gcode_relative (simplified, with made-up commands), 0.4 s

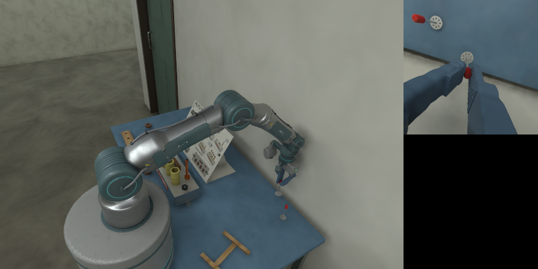R 728 -47 124, 0 0 -100, -3 100 0, 10. Base. Camera -7 -583 1009, 39 70 -60, 88 -48 1

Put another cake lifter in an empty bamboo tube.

G91 G1 X0.4 Y0.2 Z4.1 A0.0 B0.0 C0.0 S0.0
